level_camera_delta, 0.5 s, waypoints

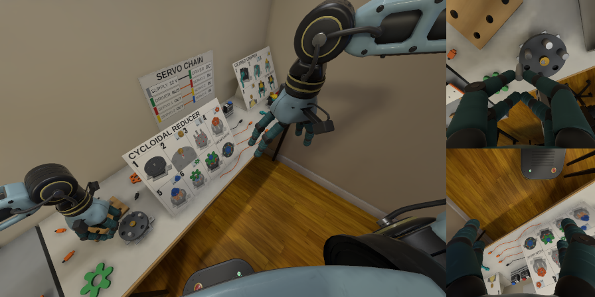R 140 279 263, 0 100 0, -96 0 -26, 112, tips 19 -66 131, 19 66 131, -19 66 131, -19 -66 131. L -339 506 118, 5 99 -16, 95 1 32, 8, tips 19 10 131, 19 -14 131, -19 -7 130, -19 7 130. Base. Camera 630, 0 76 65, 100 0 0

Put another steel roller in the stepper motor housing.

R500500500500500500500 L518520487499500499492t500497499i500505498m500503499r500498499 B500500500
